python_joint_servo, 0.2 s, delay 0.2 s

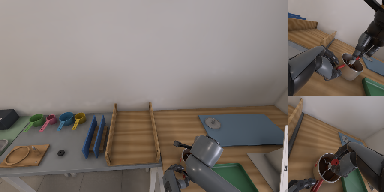R joints 12 42 -42 127 3 -94 77, 488 -183 90, 0 0 -100, 91 -42 0, 17, tips 17 31 123, 25 65 124, 6 63 124, -13 40 63. L joints 16 17 -81 97 -50 -72 161, 420 -132 46, 54 -67 -50, -78 -63 0, 18, tips 17 -29 123, 25 -64 125, 6 -64 124, -13 -40 66. Torso joints 718. Base. Camera 138 10 649, 81 8 -59, 10 -99 0
right.servo_j([0.204, 0.735, -0.725, 2.211, 0.047, -1.649, 1.345])
right.gripper.move(0.017)
right.move_thumb(0.017, 0.031, 0.123)
right.move_index(0.025, 0.065, 0.124)
right.move_middle(0.006, 0.063, 0.124)
right.move_ring(-0.013, 0.040, 0.063)
left.servo_j([0.271, 0.291, -1.418, 1.690, -0.871, -1.255, 2.817])
left.gripper.move(0.018)
left.move_thumb(0.017, -0.029, 0.123)
left.move_index(0.025, -0.064, 0.125)
left.move_middle(0.006, -0.064, 0.124)
left.move_ring(-0.013, -0.040, 0.066)
torso.move(0.718)
base.move(0.000, 0.000, 0.000)

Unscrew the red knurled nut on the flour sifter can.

right.servo_j([0.147, 1.051, -0.621, 2.288, 0.476, -1.099, 0.754])
right.gripper.move(0.002)
right.move_thumb(0.022, 0.066, 0.106)
right.move_index(0.023, 0.046, 0.117)
right.move_middle(0.006, 0.045, 0.116)
right.move_ring(-0.013, 0.040, 0.059)
left.move_middle(0.006, -0.064, 0.125)
left.move_ring(-0.013, -0.040, 0.067)
